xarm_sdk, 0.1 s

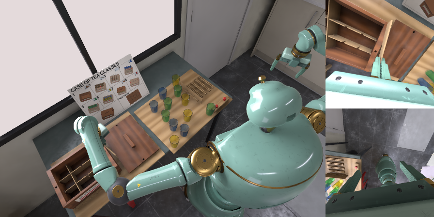R 341 -361 317, 1 1 -100, -74 -67 -1, 110. L 365 617 187, 0 0 -100, 51 -86 0, 2. Base. Camera -73 417 1066, 50 -14 -85, -35 -94 -5
right.set_servo_cartesian([340.8, -361.1, 316.6, -179.4, -0.1, -47.8])
right.set_gripper_position(850)
left.set_servo_cartesian([365.0, 617.1, 186.9, 179.7, -0.1, 30.8])
left.set_gripper_position(15)
base.move(0.0, 0.0, 0.0)

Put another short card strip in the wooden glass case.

left.set_servo_cartesian([347.8, 668.5, 186.5, 180.3, -0.4, 31.5])
left.set_gripper_position(0)
